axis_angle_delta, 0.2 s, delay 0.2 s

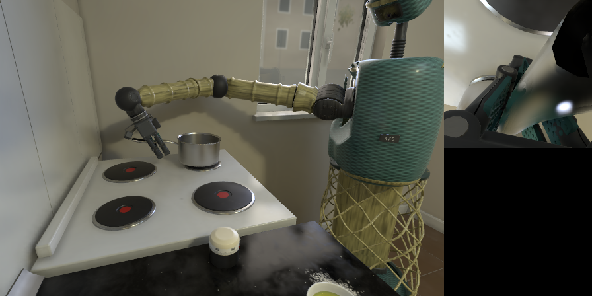R 558 -822 63, -31 32 -90, -71 -71 -1, 3. Camera 1214 -228 361, -85 -43 -31, -46 89 1

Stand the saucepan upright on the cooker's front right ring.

position: 0.2 0.0 -0.3; rotation: -0.39 -0.91 -0.11 0.2; gripper: 0.0
